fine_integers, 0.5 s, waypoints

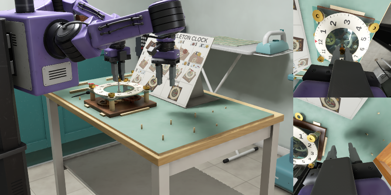R 438 -280 131, 0 0 -100, 32 -95 0, 40. L 381 -78 126, 0 0 -100, -98 19 0, 18. Base. Camera -593 -1187 501, 68 67 -30, 69 -72 -2
43817,-28010,13118,30997,5052,-51,4033,38077,-7760,12617,19927,-24271,32,1762,0,0,0

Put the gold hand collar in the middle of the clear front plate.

43819,-28013,13122,30996,5052,-52,4033,38045,-7700,9926,19925,-24267,34,0,2,-1,1
